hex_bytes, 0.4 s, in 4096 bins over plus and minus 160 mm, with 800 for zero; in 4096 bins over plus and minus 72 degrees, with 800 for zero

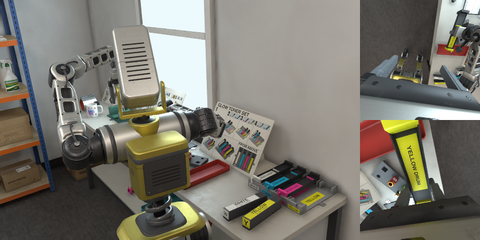R -104 750 1606, 0 100 0, -87 0 -49, 46. L -250 430 1410, 0 100 0, 91 0 42, 110. Base. Camera 901, -2 36 93, 100 6 0

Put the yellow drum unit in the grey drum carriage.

C934D17F68017F997FACF800800800800800800000800800800
